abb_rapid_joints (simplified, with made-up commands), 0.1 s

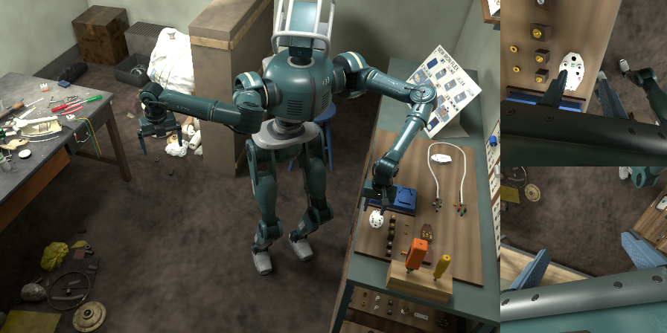R joints 113 13 70 106 64 97 54, 164 -571 345, 0 0 -100, 0 100 0, 110. L joints 100 23 -118 87 -79 66 19, 498 103 101, 1 -1 -100, -65 -76 0, 49. Torso joints 431. Base. Camera 1252 -659 1253, -68 25 -69, 35 94 0
T_ROB_R: MoveAbsJ [112.8,13.4,69.5,106.5,64.4,97.0,54.5], v10, fine, tool0;
T_ROB_R: g_MoveTo 110.0;
T_ROB_L: MoveAbsJ [99.6,22.7,-118.3,87.0,-79.1,65.8,19.3], v10, fine, tool0;
T_ROB_L: g_MoveTo 48.6;
Set_torso [431.4];
Set_base [0.0,0.0,0.0];

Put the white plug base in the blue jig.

T_ROB_L: MoveAbsJ [96.9,23.1,-119.1,84.0,-80.3,64.2,16.5], v200, fine, tool0;
Set_base [-0.1,0.0,0.0];
